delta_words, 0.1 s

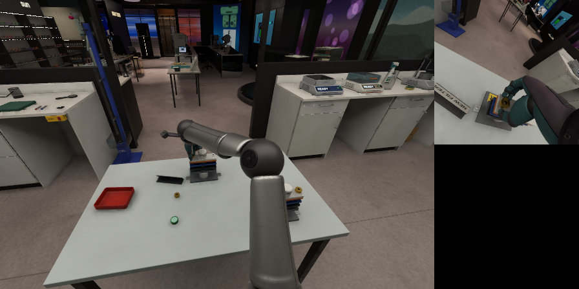R -127 521 698, 0 100 -1, 2 1 100, 27, tips 16 27 124, 24 69 125, 7 69 125, -10 41 57, -22 41 53. Base. Camera 672, 0 54 84, 100 0 0

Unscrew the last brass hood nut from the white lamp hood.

R left 2 up 1 cw 26 tipright 1 close 8t499505500i500497500m500496500r500499509l501498507 B500500500
